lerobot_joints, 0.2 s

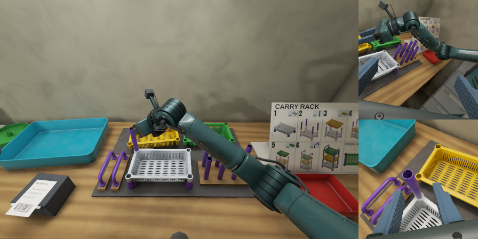R joints 55 2 -54 87 -145 68 15, 549 138 997, 51 57 -65, 75 -66 0, 42. L joints -13 40 72 142 -48 89 -6, 236 273 1182, 49 -83 -25, -81 -55 23, 110. Torso joints 408. Base. Head 0 36. Camera 117 0 1351, 81 0 -59, 0 -100 0
{"right_j1.pos": 54.7, "right_j2.pos": 1.7, "right_j3.pos": -54.3, "right_j4.pos": 87.5, "right_j5.pos": -144.5, "right_j6.pos": 68.1, "right_j7.pos": 15.2, "right_grip.pos": 38, "left_j1.pos": -13.1, "left_j2.pos": 40.1, "left_j3.pos": 71.7, "left_j4.pos": 141.7, "left_j5.pos": -47.6, "left_j6.pos": 89.0, "left_j7.pos": -5.5, "left_grip.pos": 100, "t1.pos": 408.1, "forward.pos": 0.0, "left.pos": 0.0, "turn_left.pos": 0.0, "pan.pos": 0.0, "tilt.pos": 36.1}

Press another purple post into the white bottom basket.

{"right_j1.pos": 51.5, "right_j2.pos": 9.4, "right_j3.pos": -52.0, "right_j4.pos": 97.6, "right_j5.pos": -142.7, "right_j6.pos": 71.2, "right_j7.pos": 16.0, "right_grip.pos": 38, "left_j1.pos": -13.1, "left_j2.pos": 40.2, "left_j3.pos": 71.7, "left_j4.pos": 141.7, "left_j5.pos": -47.7, "left_j6.pos": 88.9, "left_j7.pos": -5.5, "left_grip.pos": 100, "t1.pos": 407.9, "forward.pos": -0.1, "left.pos": -0.1, "turn_left.pos": 0.0, "pan.pos": 0.1, "tilt.pos": 36.2}
